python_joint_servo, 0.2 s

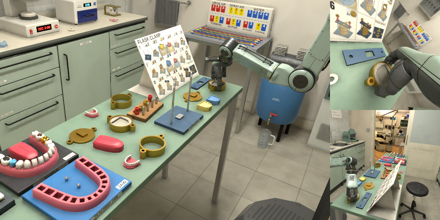R joints -8 7 98 -32 -85 47, 590 -30 878, -7 -8 -99, 72 -70 0, 90, tips 20 2 148, 31 111 150, 8 111 149, -13 48 79. Torso joints 739. Base. Camera -174 1236 1489, 58 -66 -48, -73 -69 6
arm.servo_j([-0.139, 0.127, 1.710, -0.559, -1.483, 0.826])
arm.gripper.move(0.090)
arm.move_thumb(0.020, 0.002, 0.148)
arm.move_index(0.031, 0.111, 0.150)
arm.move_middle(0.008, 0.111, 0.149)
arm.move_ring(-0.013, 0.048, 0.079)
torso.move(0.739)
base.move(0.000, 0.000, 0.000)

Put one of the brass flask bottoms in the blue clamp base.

arm.servo_j([-0.138, 0.127, 1.711, -0.558, -1.484, 0.826])
arm.gripper.move(0.072)
arm.move_thumb(0.021, 0.031, 0.147)
arm.move_index(0.030, 0.099, 0.151)
arm.move_middle(0.008, 0.099, 0.149)
arm.move_ring(-0.013, 0.048, 0.075)
